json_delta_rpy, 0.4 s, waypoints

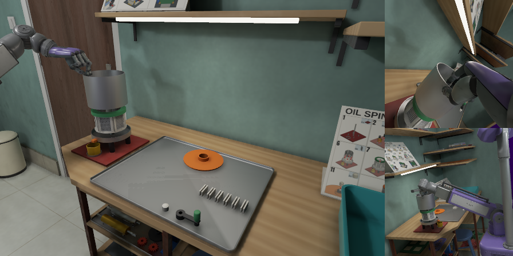R 645 -4 313, 27 -35 -90, 55 -71 44, 0, tips 20 45 120, 22 59 121, 5 55 119, -8 32 78, -18 33 70. Base. Camera 138 -869 484, 76 52 -39, 58 -81 3

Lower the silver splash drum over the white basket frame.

{"arm": {"position": {"x": -0.9, "y": -1.6, "z": 0.4}, "rotation": {"roll": -0.3, "pitch": -0.1, "yaw": 0.0}, "thumb": {"thumb_x": 2.6, "thumb_y": 29.5, "thumb_z": -18.9}, "index": {"index_x": -1.8, "index_y": -17.6, "index_z": -7.1}, "middle": {"middle_x": -0.3, "middle_y": -13.1, "middle_z": -8.2}, "ring": {"ring_x": 0.0, "ring_y": -0.2, "ring_z": -0.8}, "little": {"little_x": 0.3, "little_y": 0.3, "little_z": 0.3}}, "base": {"forward": 0.0, "left": -0.1, "turn_left": 0.0}}
